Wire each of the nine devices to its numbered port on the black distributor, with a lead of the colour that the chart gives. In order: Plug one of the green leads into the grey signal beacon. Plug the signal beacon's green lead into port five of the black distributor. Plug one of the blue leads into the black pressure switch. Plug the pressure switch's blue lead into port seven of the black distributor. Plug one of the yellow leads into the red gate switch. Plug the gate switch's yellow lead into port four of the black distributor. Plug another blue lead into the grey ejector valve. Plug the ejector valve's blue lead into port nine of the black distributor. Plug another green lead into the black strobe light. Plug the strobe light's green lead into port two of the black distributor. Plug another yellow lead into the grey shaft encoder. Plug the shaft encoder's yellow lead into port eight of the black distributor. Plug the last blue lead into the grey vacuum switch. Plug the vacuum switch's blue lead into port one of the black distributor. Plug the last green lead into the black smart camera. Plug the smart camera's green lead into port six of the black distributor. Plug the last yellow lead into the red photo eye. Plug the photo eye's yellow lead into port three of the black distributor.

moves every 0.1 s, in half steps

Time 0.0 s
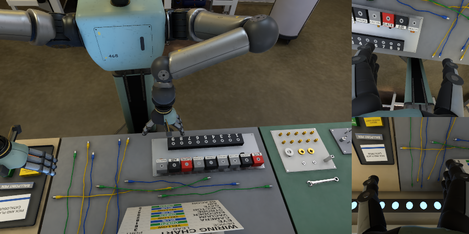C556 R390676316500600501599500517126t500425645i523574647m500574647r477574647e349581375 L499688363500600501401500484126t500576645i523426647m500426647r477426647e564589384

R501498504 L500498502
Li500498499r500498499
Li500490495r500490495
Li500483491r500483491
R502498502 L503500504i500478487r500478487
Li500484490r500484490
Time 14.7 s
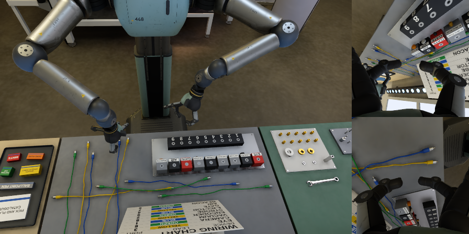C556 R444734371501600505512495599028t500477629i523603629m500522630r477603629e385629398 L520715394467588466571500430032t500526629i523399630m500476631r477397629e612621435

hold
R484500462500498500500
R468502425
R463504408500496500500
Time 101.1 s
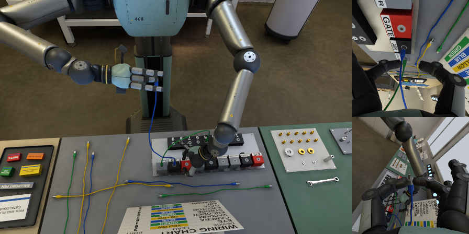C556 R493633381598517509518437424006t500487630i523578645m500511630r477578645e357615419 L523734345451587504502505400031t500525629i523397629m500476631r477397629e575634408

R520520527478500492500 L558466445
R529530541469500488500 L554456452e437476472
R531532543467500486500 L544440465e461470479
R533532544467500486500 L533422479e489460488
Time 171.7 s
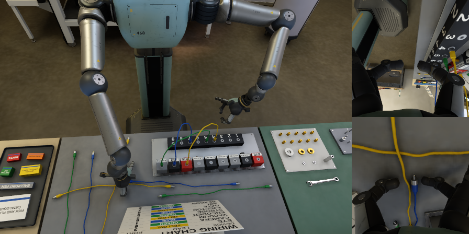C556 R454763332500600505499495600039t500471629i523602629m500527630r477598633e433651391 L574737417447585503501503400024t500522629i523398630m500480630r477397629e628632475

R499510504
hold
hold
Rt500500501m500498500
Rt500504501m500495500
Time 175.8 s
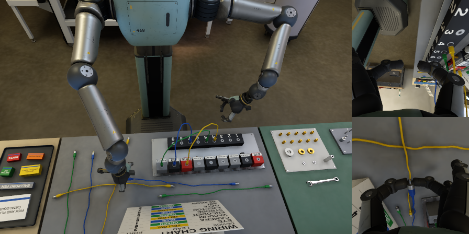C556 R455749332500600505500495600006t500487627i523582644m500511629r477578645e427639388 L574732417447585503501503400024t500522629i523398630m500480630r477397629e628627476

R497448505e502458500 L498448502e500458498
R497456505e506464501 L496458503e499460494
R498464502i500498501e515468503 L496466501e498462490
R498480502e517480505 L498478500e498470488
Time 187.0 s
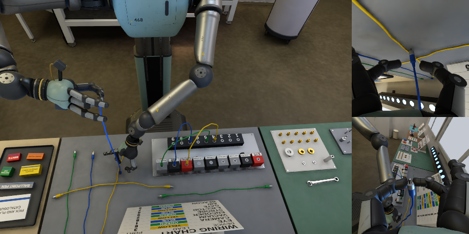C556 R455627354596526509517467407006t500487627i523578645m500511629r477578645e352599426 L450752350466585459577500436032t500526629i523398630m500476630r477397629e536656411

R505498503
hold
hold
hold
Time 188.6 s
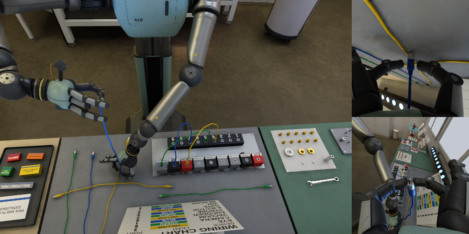C556 R455627354596526509517467407006t500487627i523578645m500511629r477578645e352599426 L446758344456583464581519444022t500521629i523399631m500481630r477397629e526660415

Lm500505500
Lt500497499m500505500
Lt500497499m500505500
Lt500496500m500505500
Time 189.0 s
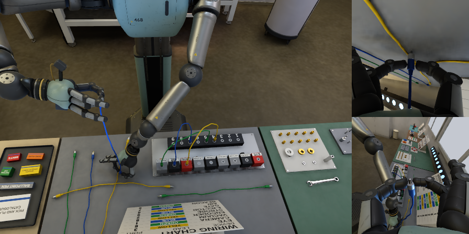C556 R455627354596526509517467407006t500487627i523578645m500511629r477578645e352599426 L446758344456583464581519444013t500518629i523399631m500487630r477397629e526660415

Lt500496500m500505500
Lt500496500m500505500
Lt500498498m500505497r500501501
Lt500492494i500501501m500515490r500505504
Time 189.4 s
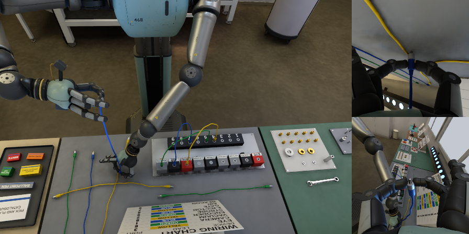C556 R455627354596526509517467407006t500487627i523578645m500511629r477578645e352599426 L446758344456583464581519444009t500516629i523399631m500489631r477398629e526660415

Lt500486490i500504504m500523482r500506505
Lt500484489i500507506m500524481r500506505
Lt500483490i500508506m500526481r500506505
Li500506505r500506505
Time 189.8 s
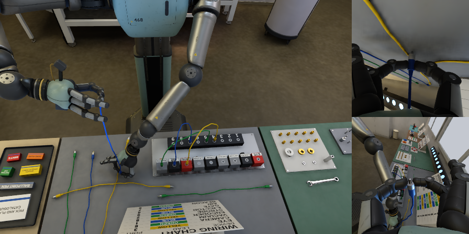C556 R455627354596526509517467407006t500487627i523578645m500511629r477578645e352599426 L446758344456583464581519444007t500515628i523406637m500490630r477404635e526660415

Li500506504r500507505
Li500506504m500526479r500507504
Lr500506504
Li500505503r500506504
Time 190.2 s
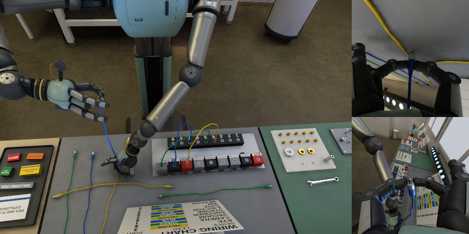C556 R455627354596526509517467407006t500487627i523578645m500511629r477578645e352599426 L446758344456583464581519444007t500515628i523412640m500490631r477412640e526660415

L502496502r500507504
L502494502r500504502
Li500503501
L505496503i500503501r500502501
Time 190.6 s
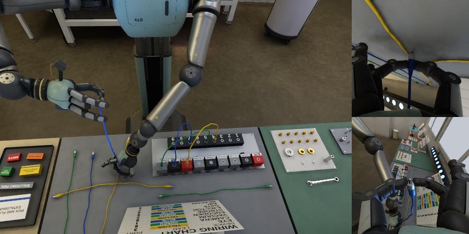C556 R455627354596526509517467407006t500487627i523578645m500511629r477578645e352599426 L446758343456583464581519444007t500515628i523416643m500490631r477417643e526659414

hold
Li500504502r500503501
Li500505502r500502501
hold
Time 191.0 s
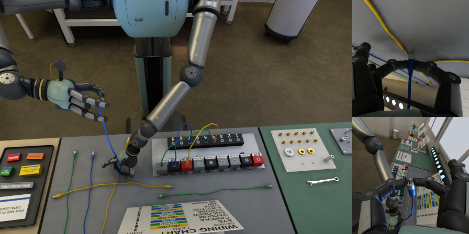C556 R455627354596526509517467407006t500487627i523578645m500511629r477578645e352599426 L447758343456583464581519444007t500515628i523421644m500490631r477420644e526659414

R498486502500500498500 L502474502500502500500r500503501
R496464501499502496500 L502436498498506500500
R494448499501502496500 L503408493498510498500
R494440499501502496500 L505398493498512498500
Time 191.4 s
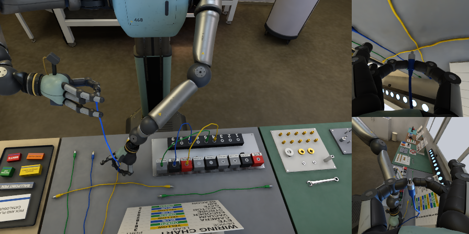C556 R454620354597524508515467407006t500487627i523578645m500511629r477578645e352599427 L447744342455582465578517440007t500515628i523422645m500490631r477423645e534655410

R492442500499502496500 L503398493500514498500e526444468
R490442500499502494500 L502398491500514498500e521442471
R490444500501502494500 L502400491498512498500e517444474
R491444498501502494500 L503400493498512498500
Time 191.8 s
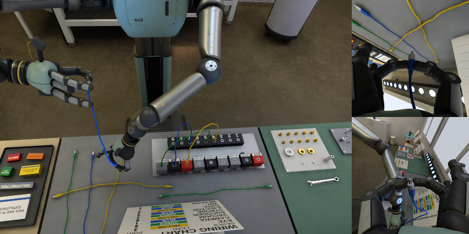C556 R451607353598520506513466407006t500487627i523578645m500511629r477578645e351598429 L447723340453583469572515432007t500515628i523423645m500490631r477423645e541643404

R494444499501502496500 L503400493500512498500
R496446501501502496500e502488500 L502398491500512500500
R500448502499502494500 L507404493500512500500
R508452500 L515410495498512498500
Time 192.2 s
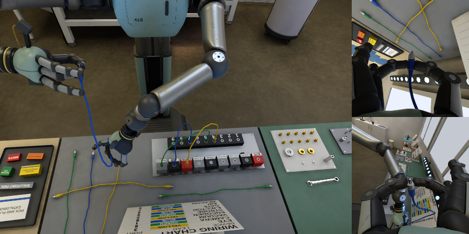C556 R450596352599516505510466407006t500487627i523578645m500511629r477578645e351596429 L448702338451583472566514426007t500515628i523423645m500490631r477423645e544631400

R519458502501502496500 L527422494498512498500
R529466504 L542434496500512498500
R538472507 L560450496498512498500
R549476509500500498500 L577466499498514498500
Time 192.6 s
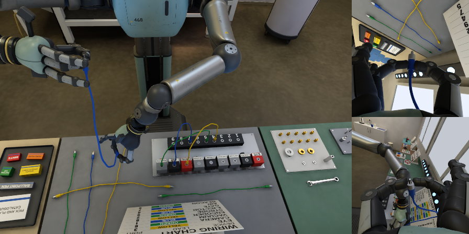C556 R457589352599514504509466406006t500487627i523578645m500511629r477578645e352594427 L458689336450583475559512420007t500515628i523423645m500490631r477423645e552623399

R559482509 L594478499498514500500
R567488511 L604486499498512500500
R572490512 L608490501498512498500
R574492512 L607492503498514498500e567482519
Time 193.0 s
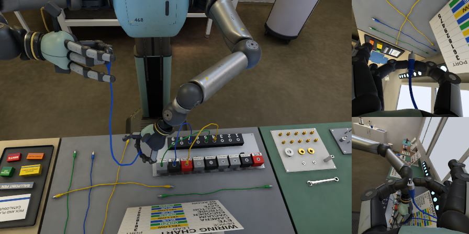C556 R471587354599514504509466406006t500487627i523578645m500511629r477578645e356593422 L481686336448583479551510415007t500515628i523423645m500490631r477423645e569621403

R576492513 L609492503498514500500
R576494513e529504463 L608492501498512500500
R576494513e536508458 L610492500498512498500
R576494511e535500462 L608492501498514498500
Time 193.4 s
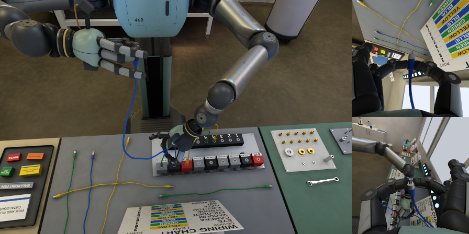C556 R487586356599514504509466406006t500487627i523578645m500511629r477578645e363593414 L504685336447583482542508410007t500514628i523423645m500490631r477423645e584617409

R576492511e539498461 L608492501500514498500
R576494513e545506458 L606492501500512498500
R576494511e547510458 L606492501498512498500
R576494511e551512457 L609492503498512500500
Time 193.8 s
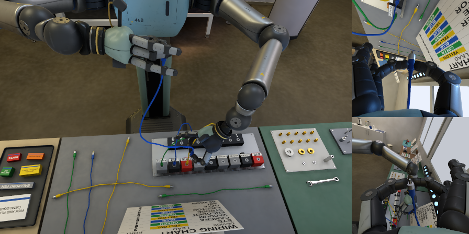C556 R504585358599514504509466406006t500487627i523578645m500511629r477578645e372593406 L528684336446583487534507406007t500514628i523423645m500490631r477423645e593614415

R574494512e551508461 L606492501498514500500t500484490m500527478
R574494514e555514460 L606492501498514498500
R570494514e561524459 L604494501498512498500
R564500514e554520467 L598496503498512498500
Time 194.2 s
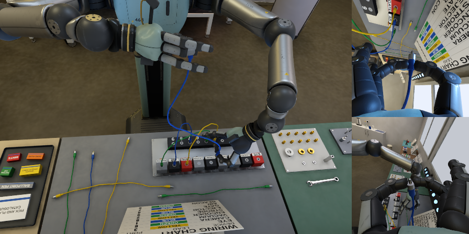C556 R520584360599514504509466406006t500487627i523578645m500511629r477578645e383596398 L551683336444583491524505403007t500515628i523423645m500490631r477423645e597609418

R554512516496500499500e544510477 L584510503498512498500
R543524520494500499500e528506486 L564528503498510498500
R527540523492498500500 L538550505500510498500
R514554528490496500500 L515574505500510498500
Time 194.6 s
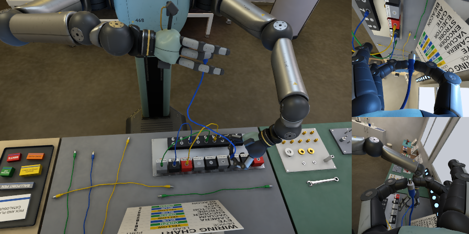C556 R529591364599514505510461408006t500487627i523578645m500511629r477578645e390599394 L564691336444583494516504401007t500515628i523423645m500490631r477423645e594610415

R504568528487496498500 L499588504500508498500
R498574531485496499500 L493596506500506498500
R494576532486496501500e484532503 L491596506500506500500
R494576532486496501500e487524505 L491596508500508500500
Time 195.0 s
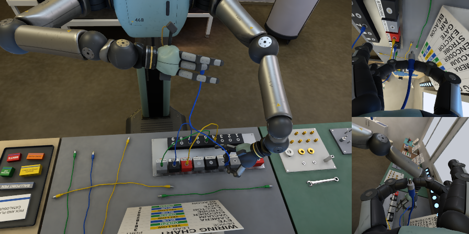C556 R529607370599515506513452413006t500487627i523578645m500511629r477578645e387606395 L563712336444583498510505401007t500515628i523423645m500490631r477423645e585620410

R495576534486496501500e489528504 L490594510498508498500
R494574532486496501500 L490590510498506498500
R494560530488496500500 L485574515500506500500
R491550526490496502500 L471550528500506500500
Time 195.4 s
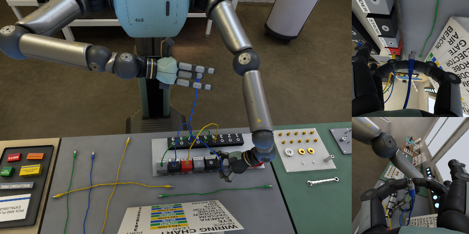C556 R528622376598516508515444418006t500487627i523578645m500511629r477578645e384612396 L560730339444583501504505400007t500515628i523423645m500490631r477423645e574634407

R488536523490496502500 L463530538500504498500
R488526521492498500500 L460516545500504498500
R488524521494498499500 L455510548500504500500
R486522519494498501500 L456506546498504500500
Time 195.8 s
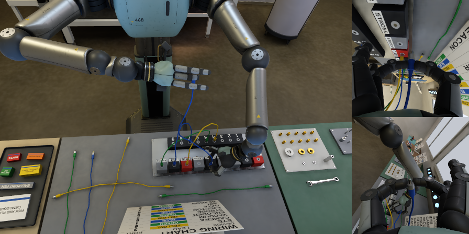C556 R526629380598517508517440422006t500487627i523578645m500511629r477578645e381616398 L551734347444583502502504400007t500515628i523423645m500490631r477423645e584634412

R486522519494498501500 L456506546500506500500
R485522517494498501500 L454506546500506500500
R489516515 L462504534500504500500
R494508509 L481502518
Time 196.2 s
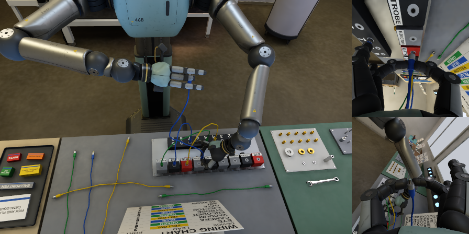C556 R523633383598517509518437424006t500487627i523578645m500511629r477578645e379617399 L543736355445583504498504400007t500515628i523423645m500490631r477423645e591635418

R497502505498500500500
Re504492497 L500498502
hold
hold
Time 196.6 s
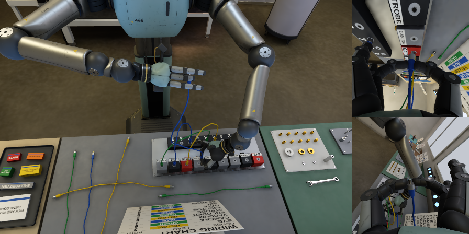C556 R523633383598518509518437425006t500487627i523578645m500511629r477578645e378617400 L543736355445583504498504400007t500515628i523423645m500490631r477423645e591636418

hold
hold
hold
R496498503 L496498503
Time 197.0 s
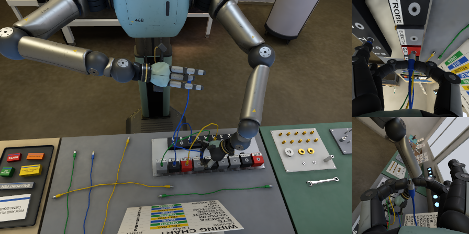C556 R523633383598518509518437425006t500487627i523578645m500511629r477578645e378616399 L543736355445583504498504400007t500515628i523423645m500490631r477423645e591636418

hold
R496498503 Lt500485491m500527477
hold
hold
L496516503
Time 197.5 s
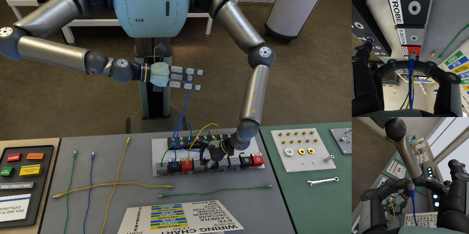C556 R523633383598518509518437425006t500487627i523578645m500511629r477578645e378616400 L542736355445583504498504400007t500515629i523423645m500490631r477423645e591636418

L496530501
L494530501
L498520500498500500500
L498516502
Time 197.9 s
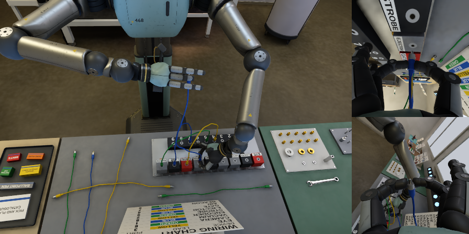C556 R523633383598518509518437425006t500487627i523578645m500511629r477578645e378616400 L542742355444583504498504400007t500515629i523423645m500490631r477423645e588639417

L501512504
L501510504500500500500
L498510502
L498510502
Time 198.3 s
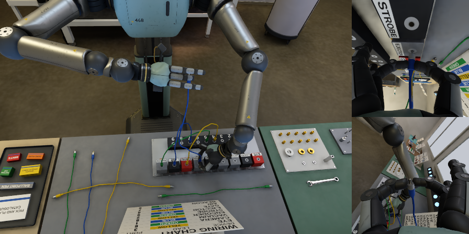C556 R523633383598518509518437425006t500487627i523578645m500511629r477578645e378616400 L542745355444583504498504400007t500515629i523423645m500490631r477423645e586641416

L499512504
L501516504
L501520506
L503524505
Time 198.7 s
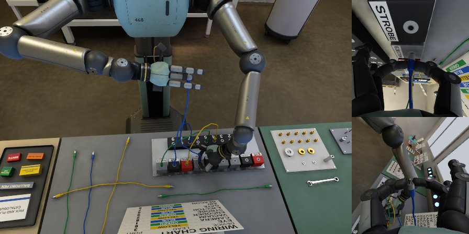C556 R522633384598518509518437425006t500487627i523578645m500511629r477578645e378616400 L542746355444583504498503400007t500515628i523423645m500490630r477423645e584642416

L503526505
Lt500484490m500526481
hold
hold
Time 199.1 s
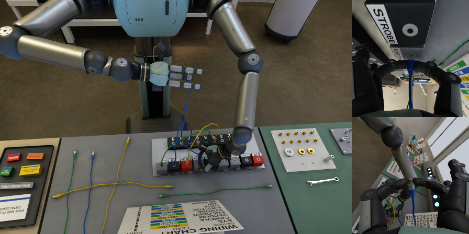C556 R522633384598518509518437425006t500487627i523578645m500511629r477578645e378617400 L542747355444583504497503400007t500514628i523423645m500489630r477423645e583643415

L501514506
L501508506
L499502504
L499498504
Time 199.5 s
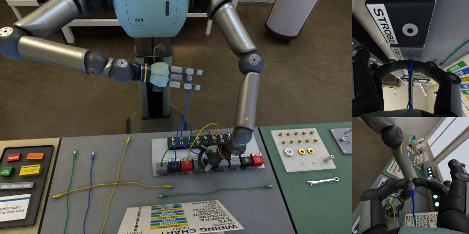C556 R523633383598518509518437425006t500487627i523578645m500511629r477578645e378617400 L542747355444583504497503400007t500514628i523423645m500489630r477423645e584642416

hold
L499498504
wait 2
Lt500487493m500521486
Lt500496498m500508496
Lt500501500m500501500
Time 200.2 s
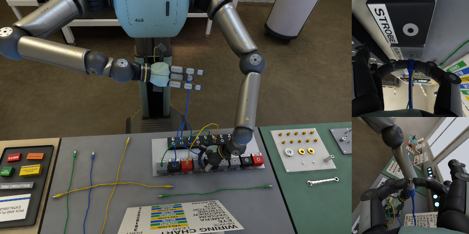C556 R523633383598518509518437425006t500487627i523578645m500511629r477578645e378616400 L542747355444583504498504400009t500516628i523423645m500489631r477423645e584642416

Lm500499500
Lt500501500
Lt500501500m500499500
Lt500503500m500497500
Lt500507500i500492496m500491500r500492496
Lt500509500i500486492m500491499r500484491
Lt500506501i500486492m500494500r500483490
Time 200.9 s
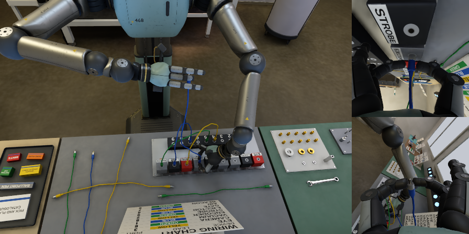C556 R523633383598518509518437425006t500487627i523578645m500511629r477578645e378616400 L542747355444583504498504400021t500521628i523417642m500482631r477417642e584642416

L498496502t500501501i500484490r500484490
Li500487491r500488491
L500494502t500499500i500490493m500499500r500492494
L515476501t500502500m500496500r500496496
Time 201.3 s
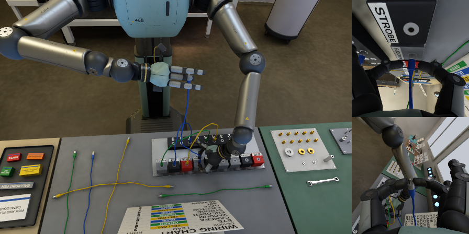C556 R523633383598518509518437425006t500487627i523578645m500511629r477578645e378616400 L542747355444583504498504400025t500523629i523400632m500480631r477400632e585642416

L528456498t500503500i500497498r500497498
L536448489
L538452478
L543454463i500499499
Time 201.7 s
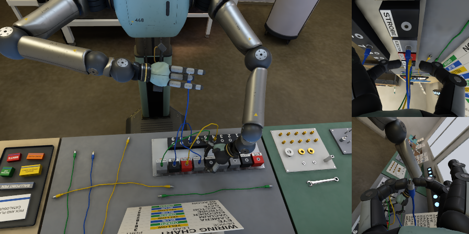C556 R523633383598518509518437425006t500487627i523578645m500511629r477578645e378616400 L549737352444583504498503400031t500525629i523399631m500476631r477397629e588636415

R499502504498500498500 L543456450i500498498
R502514518486500493500 L540454445
R505528536473500489500 L538444447500500500500
R507534544467500488500 L528428466
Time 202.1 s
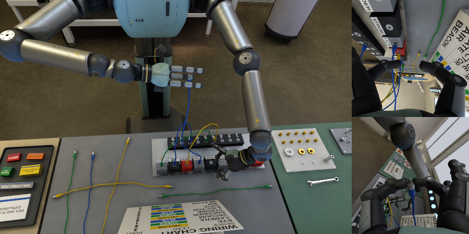C556 R524637387599514507515429432006t500487627i523578645m500511629r477578645e378620400 L559728340444583505498504400032t500526629i523399631m500476631r477397629e573633407

R510534547467500486500 L521412483
R513534546467500486500 L518406496e513444493
R513536542467500486500 L515402501e516440497
R510538541467500486500 L511398502e516438499
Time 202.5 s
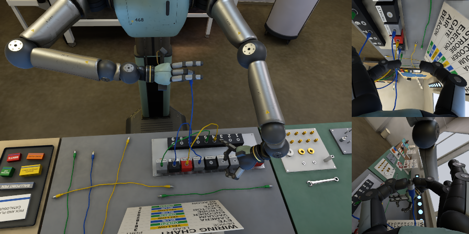C556 R526644396600506505507413452006t500487627i523578645m500511629r477578645e379629401 L563708336444583504498503400032t500526629i523399631m500476631r477397629e576621405

R508536541467500486500 L509402506
R508536541467500486500 L507410517
R509536543467500486500e517540505 L511422533502502500500
R511536543467500488500 L511442555506502501500e556450534
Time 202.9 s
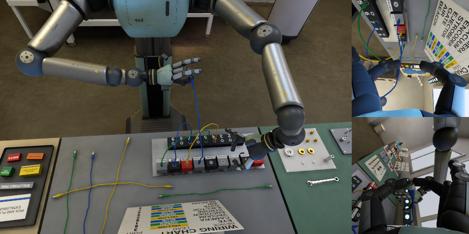C556 R528652405600496505498403475006t500487627i523578645m500511629r477578645e381639403 L566688338444583505498504400032t500526629i523399631m500476631r477397629e584607409

R512536540465500489500 L511460573508502500500
R514538538465500487500 L513478593506502501500
R513540536467500486500 L513486604508502500500e584482575
R515540534467500486500 L512492608510502500500e572486573
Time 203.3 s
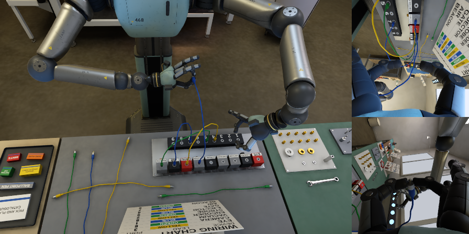C556 R531660413599488507488401501006t500487627i523578645m500511629r477578645e386648405 L569682357444583509497509400032t500526629i523399631m500476631r477397629e604601425

R515540532467500486500 L509492606510502500500e559492570
R516542527467500486500 L510492608508502500500
R517542525467500488500 L511492606508502500500e545496571
R519542523467500488500 L513492605510502500500e538492568
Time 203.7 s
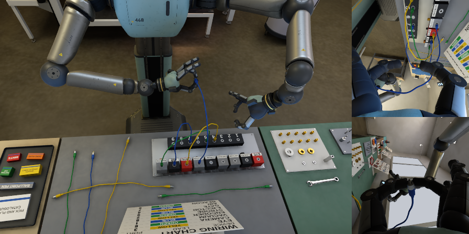C556 R535670419597480511478406525006t500487627i523578645m500511629r477578645e393656406 L572681380445582515496515401032t500526629i523399631m500476631r477397629e617600443

R520544518467500486500 L511494604510502500500e532498565
R520546516467500486500 L506500601510502500500
R522546516467500488500 L501508598510504500500
R522546516467500488500 L494520591510504500500
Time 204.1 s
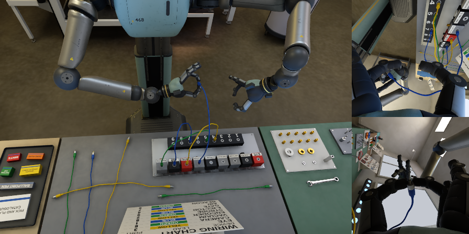C556 R540680422595474518469418548006t500487627i523578645m500511629r477578645e402663407 L574681402445581521495522402032t500526629i523399631m500476631r477397629e624601458

R521546514467500486500 L489532586508502498500
R522546516467500486500 L482544583508502498500
R524544516465500489500 L477550578508502500500
R521546514467500488500e554516505 L475550566508504500500
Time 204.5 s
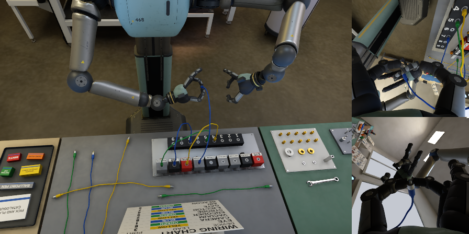C556 R545690426592470525461436566006t500487627i523578645m500511629r477578645e412668409 L570690420446580526494527404032t500526629i523399631m500476631r477397629e627607469

R516546511467500486500 L468546553508508498500
R512546508467500486500 L458536527504514499500
R505544505467502488500 L451522498502520500500
R501546504467502488500 L442514483500524500500
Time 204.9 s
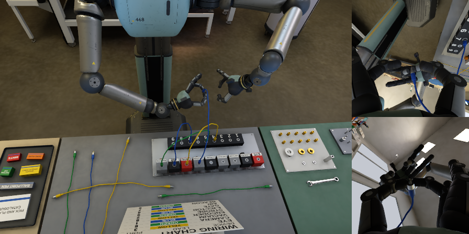C556 R548700428589468533456459580006t500487627i523578645m500511629r477578645e422672412 L563698426449579535484531406032t500526629i523399631m500476631r477397629e626608463

R498542502469500488500 L438512478500526498500
R499526504480500494500 L440512477500526498500
R498506502493500497500 L447510480500524500500
L465504489500516500500e470494445
